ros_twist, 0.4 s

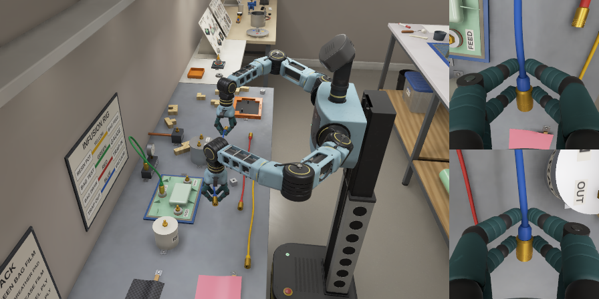R 506 -156 1030, 2 12 -99, 100 -9 1, 3, tips 19 -9 132, 19 10 132, -19 16 130, -19 -15 130. L 485 298 1034, 4 -8 -100, -99 -12 -3, 2, tips 18 7 131, 19 -12 132, -19 -15 131, -19 15 130. Base. Camera 319 1348 1986, 10 -81 -57, -99 -13 0

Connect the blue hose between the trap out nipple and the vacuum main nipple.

right_twist: {linear: {x: 0.097, y: -0.039, z: 0.035}, angular: {x: 0.53, y: -0.14, z: -0.37}}
right_gripper: {position: 0.000}
right_thumb: {thumb_x: 0.000, thumb_y: 0.000, thumb_z: 0.000}
right_index: {index_x: 0.000, index_y: 0.000, index_z: 0.000}
right_middle: {middle_x: 0.000, middle_y: 0.000, middle_z: 0.000}
right_ring: {ring_x: 0.000, ring_y: 0.000, ring_z: 0.000}
left_twist: {linear: {x: 0.033, y: -0.126, z: 0.057}, angular: {x: -0.49, y: -0.26, z: 0.43}}
left_gripper: {position: 0.000}
left_thumb: {thumb_x: 0.000, thumb_y: 0.000, thumb_z: 0.000}
left_index: {index_x: 0.000, index_y: 0.000, index_z: 0.000}
left_middle: {middle_x: 0.000, middle_y: 0.000, middle_z: 0.000}
left_ring: {ring_x: 0.000, ring_y: 0.000, ring_z: 0.000}
cmd_vel: {linear: {x: 0.000, y: 0.000}, angular: {z: 0.000}}
